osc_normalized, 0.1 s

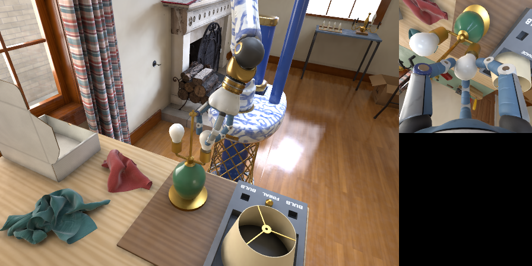R 498 24 293, 29 -24 -93, 20 96 -18, 43, tips 0 -30 146, 25 16 146, -25 15 147. Base. Camera 1039 202 704, -76 -29 -58, -40 91 7

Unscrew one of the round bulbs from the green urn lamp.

[0.003, -0.002, 0.002, 0.000, 0.000, -0.171, 0.35, 0.000, -0.006, 0.001, 0.005, 0.006, 0.001, -0.007, 0.003, 0.001, 0.000, 0.000, 0.000]
